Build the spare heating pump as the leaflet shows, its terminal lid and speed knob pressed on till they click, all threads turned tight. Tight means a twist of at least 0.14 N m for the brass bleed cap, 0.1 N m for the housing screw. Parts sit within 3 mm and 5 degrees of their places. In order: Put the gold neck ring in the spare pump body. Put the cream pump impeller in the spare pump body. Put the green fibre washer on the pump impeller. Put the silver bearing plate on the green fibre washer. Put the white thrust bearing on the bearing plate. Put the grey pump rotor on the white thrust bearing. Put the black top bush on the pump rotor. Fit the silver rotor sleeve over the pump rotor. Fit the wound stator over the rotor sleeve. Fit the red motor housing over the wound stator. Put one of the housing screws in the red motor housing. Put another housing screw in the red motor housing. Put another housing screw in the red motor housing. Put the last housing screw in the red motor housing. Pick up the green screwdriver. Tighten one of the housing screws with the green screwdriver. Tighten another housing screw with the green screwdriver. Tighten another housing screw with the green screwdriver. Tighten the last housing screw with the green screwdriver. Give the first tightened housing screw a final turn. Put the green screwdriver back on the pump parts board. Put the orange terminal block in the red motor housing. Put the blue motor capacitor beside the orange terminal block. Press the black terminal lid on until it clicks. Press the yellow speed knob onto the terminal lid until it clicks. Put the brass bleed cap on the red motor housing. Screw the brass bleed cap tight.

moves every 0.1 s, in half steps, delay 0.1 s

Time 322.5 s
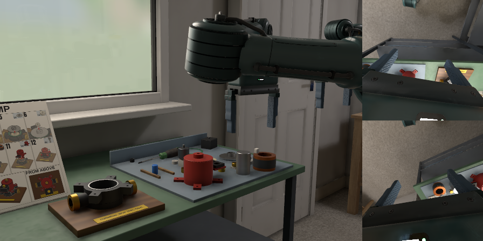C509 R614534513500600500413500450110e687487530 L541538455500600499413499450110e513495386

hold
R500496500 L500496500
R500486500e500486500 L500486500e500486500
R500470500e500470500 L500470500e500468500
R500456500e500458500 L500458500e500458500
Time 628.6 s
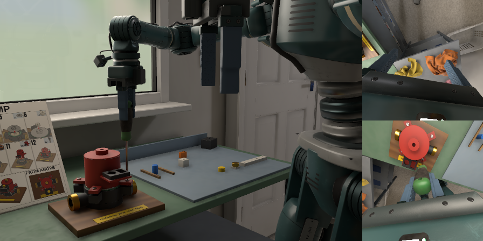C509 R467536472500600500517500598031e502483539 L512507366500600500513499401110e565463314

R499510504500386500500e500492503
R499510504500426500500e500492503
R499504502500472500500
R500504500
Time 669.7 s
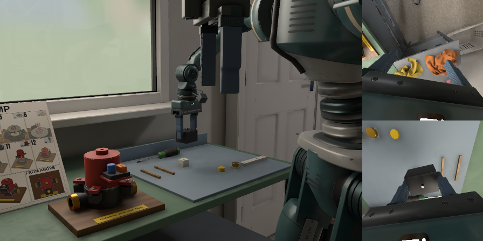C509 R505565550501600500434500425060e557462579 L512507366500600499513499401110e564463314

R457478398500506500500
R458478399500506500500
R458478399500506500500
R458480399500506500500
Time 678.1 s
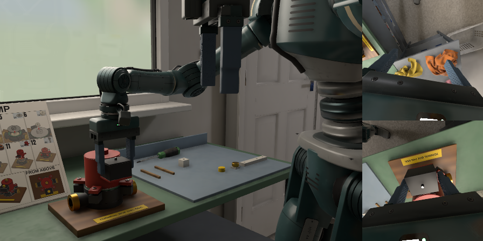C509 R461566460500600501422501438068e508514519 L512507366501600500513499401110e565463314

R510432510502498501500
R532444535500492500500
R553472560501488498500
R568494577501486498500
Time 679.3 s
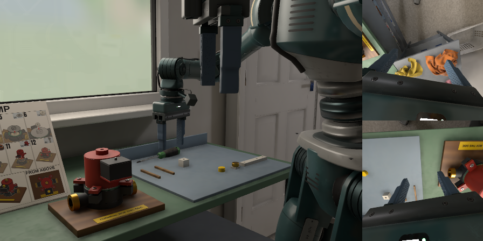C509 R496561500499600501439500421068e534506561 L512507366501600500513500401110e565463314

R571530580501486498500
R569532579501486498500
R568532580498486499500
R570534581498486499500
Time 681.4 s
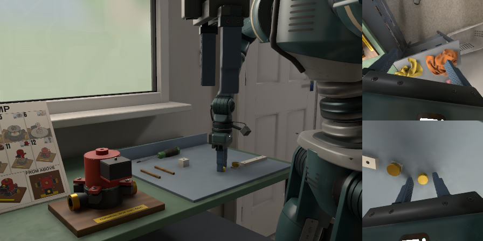C509 R536593546500600500466500406041e558474579 L512507366501600500513499401110e565463314

hold
hold
R500500500500500500476
hold
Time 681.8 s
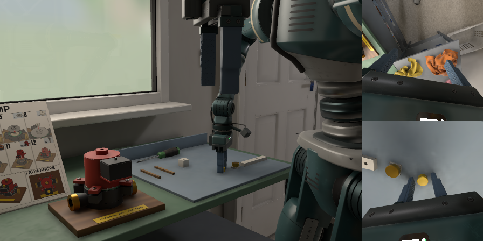C509 R537594546500600500466500406039e558475579 L512507366500600500513499401110e565463314

hold
hold
hold
hold
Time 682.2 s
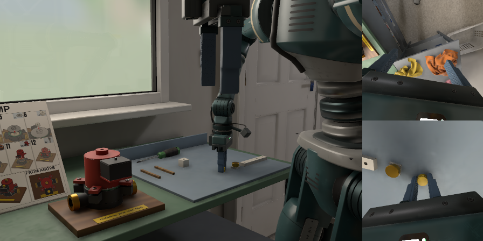C509 R537594546500600500466500406023e558475579 L512507366501600500513499401110e565463314

R499498502
R499494502
R497486498
R484474481
R469464464
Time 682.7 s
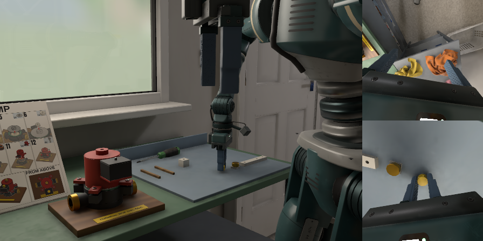C509 R536592546500600500466500406023e558473579 L512507366500600499513499401110e565463314

R453456445
R441454431
R434454424
R431456421
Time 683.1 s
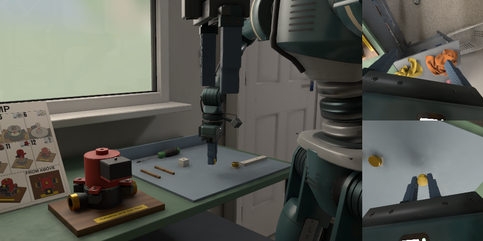C509 R525582533500600500466500406023e557475579 L512507366500600499513499401110e565463314

R431458421
R430458419
R430458419e448576463
R429460420e438570456
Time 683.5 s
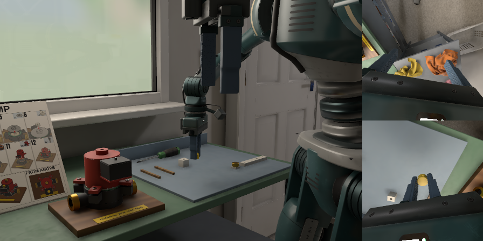C509 R510573516500600500466500406023e552490575 L512507366500600499513499401110e565463314

R429462420501500498500
R430464419
R429464417
R429464417
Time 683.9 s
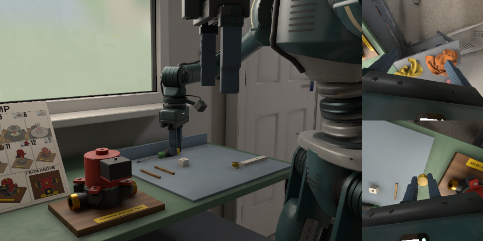C509 R495565499502600500466501406023e537504564 L512507366500600499513499401110e564463314

R429466417
R427468419
R427470419
R429474417500502500500
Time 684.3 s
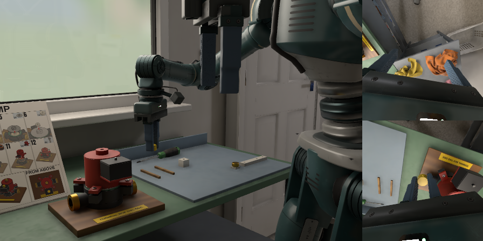C509 R480558482502600501466501406023e521511547 L512507366500600499513499401110e564463314

R429478417
R432484423
R446500437
R461512455
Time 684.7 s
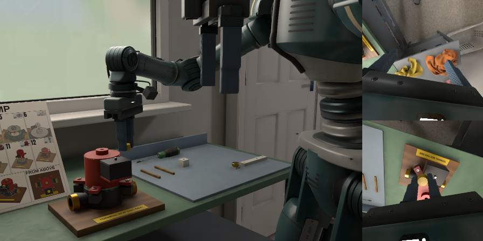C509 R465554465502600501465502406023e508510527 L512507366500600499513499401110e564463314

R477512477
hold
hold
hold
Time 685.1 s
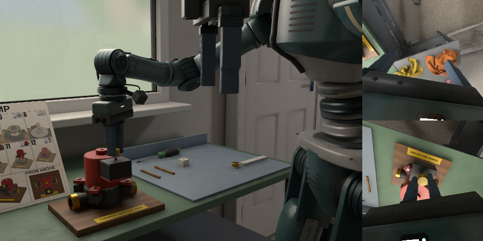C509 R461556460502600501465501406023e505510519 L512507366500600499513499401110e564463314

R502504501
R500508500
R500512500
R500512500
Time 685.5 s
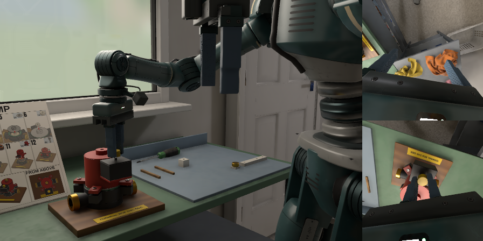C509 R461557460502600501465501406023e506510520 L512507366501600500513499401110e565463314

R500512500
R500512500e499498504
R500508500
R500506500
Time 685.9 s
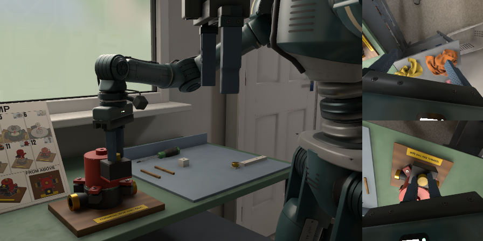C509 R461559460501600500465501406023e506510520 L512507366500600500513499401110e565463314

R500506500500500500500
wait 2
R502508501
R502514501
R500518500
R500522500
R502528501
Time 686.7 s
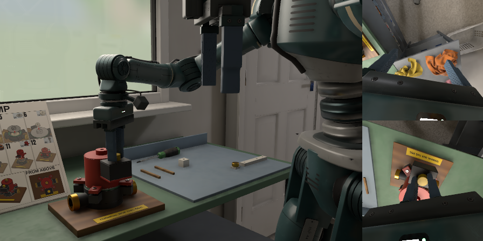C509 R461559460501600500465501406023e506510520 L512507366500600500513499401110e564463314

R502532501
R502536501
R497500500
hold
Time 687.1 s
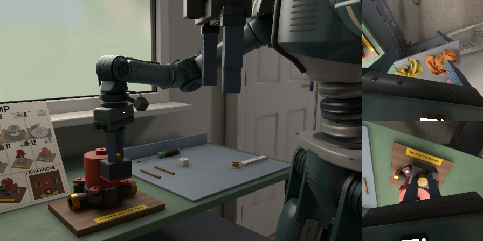C509 R461559460500600500465500406023e506510520 L512507366500600499513499401110e564463314

R498500499500500500500
hold
hold
hold
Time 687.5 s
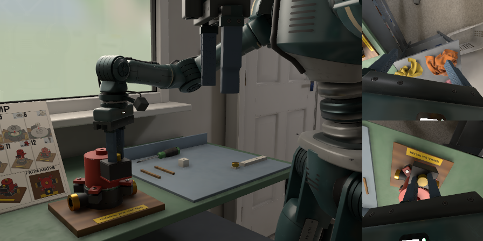C509 R462559460501600500465501406023e506511520 L512507366500600499513499401110e565463314

R500498500
R500496500
hold
hold
R500500500
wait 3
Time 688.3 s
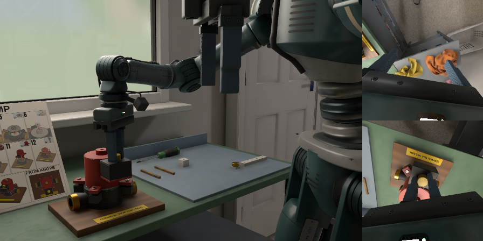C509 R462559460501600500465501406023e506511520 L512507366500600500513499401110e564463314

R500500500500500500517
hold
hold
hold
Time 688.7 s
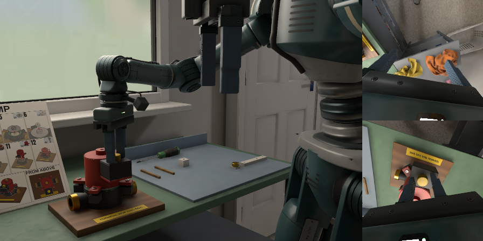C509 R461559460501600500465500406040e506511520 L512507366501600500513499401110e564463314

hold
R500488500
R502472501
R510464510501496498500
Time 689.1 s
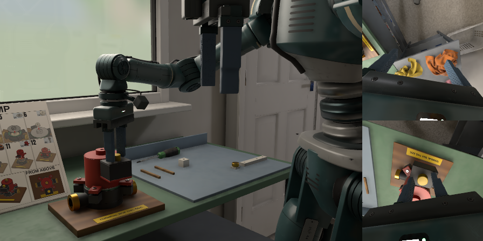C509 R461557460501600500465500406040e506510520 L512507366501600500513499401110e564463314

R521464522501490498500
R539474542500484500500
R556486562500480500500
R570500574500478500500
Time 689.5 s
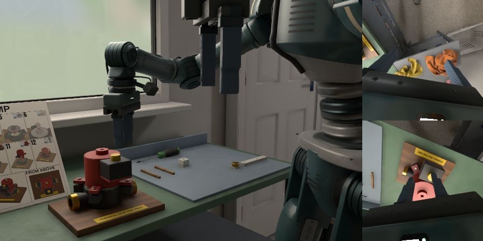C509 R468551467501600501474501404040e507509526 L512507366501600500513500401110e565463314

R572508575500478500500
R573516576501476498500
R572518578501476498500
R572522578500476500500
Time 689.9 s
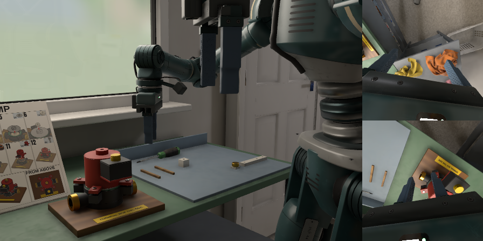C509 R483553483500600501490501400040e518509545 L512507366501600500513500401110e565463314

R573524576500476500500
R573526576501476498500
R572526575501476498500
R572528575501476498500
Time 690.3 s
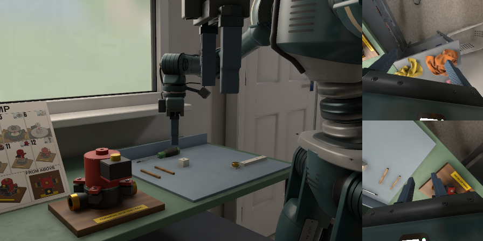C509 R498558499500600501508501400040e533503562 L512507366501600500513500401110e565463314

R572528575498476499500
R570530577498476499500
R570530577500478500500
R570530574500478500500
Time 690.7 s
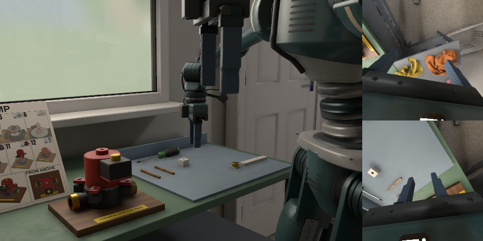C509 R513564516500600500525500403040e549487575 L512507366501600500513500401110e565463314

R570532574500476500500
R567534575500476500500
R568534573500476500500
R568536573500478500500
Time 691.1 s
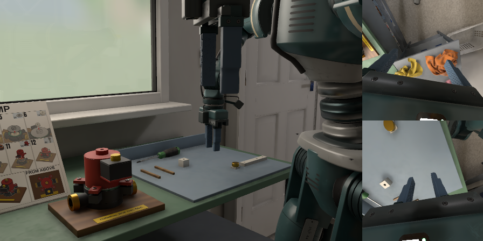C509 R528571532500600500542500409040e558468579 L512507366501600500513499401110e565463314

R568536573500478500500
R567538572501478498500
R563538570501478498500
R553538557500480500500
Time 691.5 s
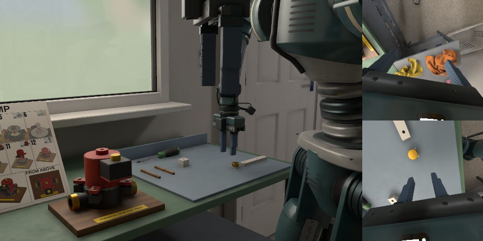C509 R543579547500600500556500417040e560458579 L512507366500600500513499401110e564463314

R540534543500484500500
R523524523
R509510509500496500500
hold
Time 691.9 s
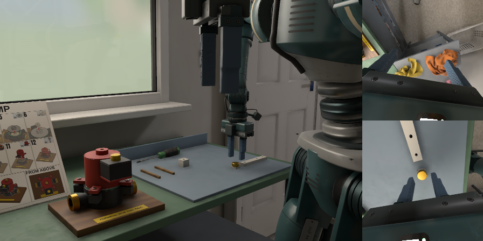C509 R550585555500600500564500423040e560459579 L512507366500600500513499401110e565463314

hold
hold
R497514500
R496530499
R496532499
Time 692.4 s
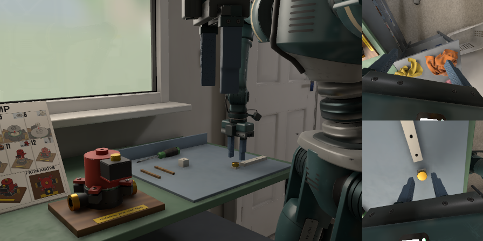C509 R550586555500600500564500424040e560460579 L512507366500600500513499401110e564463314

R497526500
R499514502
hold
hold
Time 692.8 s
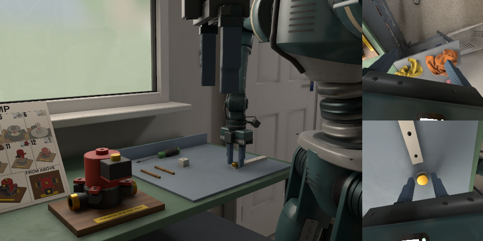C509 R549592555500600500564500424040e560466580 L512507366501600500513499401110e565463314

R500500500500502500481
hold
R500500500500500500500
hold
hold
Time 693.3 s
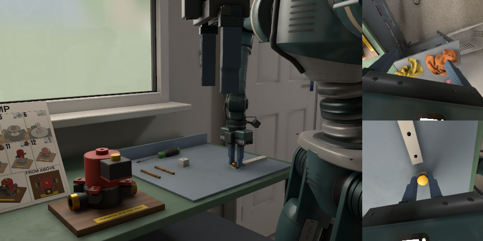C509 R549592555500600500564500423025e560466580 L512507366500600500513499401110e564463314

hold
R500498500500500500495
R500490500
R497480498500498500500
R485472487500486500500
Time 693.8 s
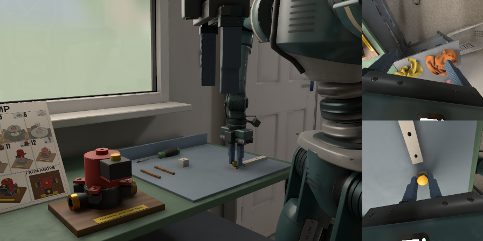C509 R549590555500600500564500423025e560465580 L512507366501600499513499401110e564463314

R468466472500472500500
R447460457500460500500
R433458445500452500500
R427460441500448500500
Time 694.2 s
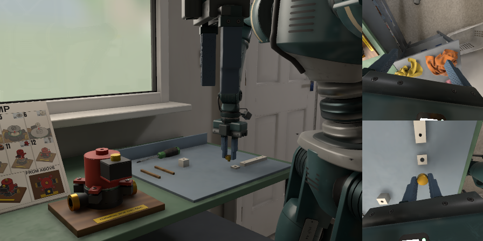C509 R541583548500600500580500440025e559461579 L512507366500600499513499401110e564463314

R424462438500446500500
R422462437500446500500
R423462436500446500500
R422464437500446500500
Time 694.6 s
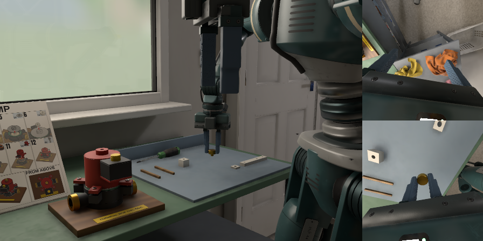C509 R525574535500600500597500475025e558467579 L512507366500600499513499401110e564463314

R422466437499446502500
R422466437499446502500e464578482
R422468437502446501500e450578474
R420468436502444501500
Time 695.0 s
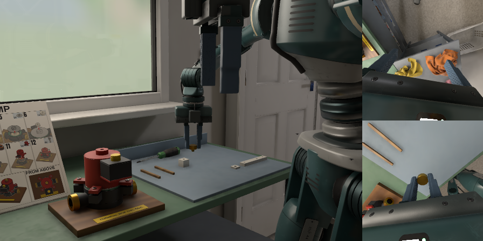C509 R508567521500600499599500514025e553482577 L512507366500600499513499401110e564463314

R422470437500446500500
R422468437500446500500
R422470437500446500500
R420470436500446500500
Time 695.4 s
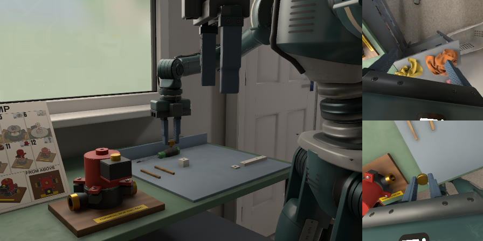C509 R491560508501600499585500552025e539497569 L512507366500600499513499401110e564463314

R420472436500446500500
R420472436502446501500
R420474436500446503500
R419476435499446502500
